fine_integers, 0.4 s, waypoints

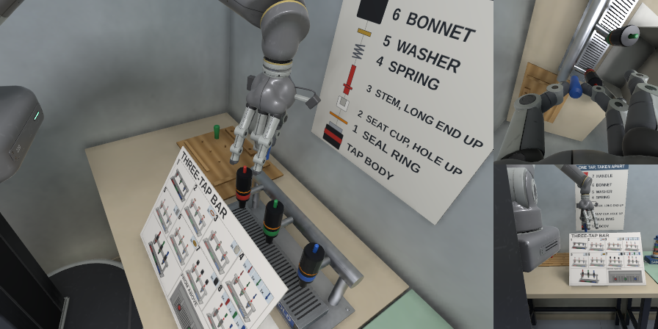R 685 -43 287, -2 -3 -100, -73 -68 3, 17, tips 0 -22 176, 30 95 176, 0 18 178, -30 95 176. Camera 473 -584 703, 22 73 -65, 97 -24 6
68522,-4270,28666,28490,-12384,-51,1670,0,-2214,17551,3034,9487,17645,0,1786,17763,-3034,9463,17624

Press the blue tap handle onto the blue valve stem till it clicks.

69776,-18973,31523,30250,-6380,-15,208,0,-977,17131,3034,9448,17662,0,-218,16943,-3034,9426,17640
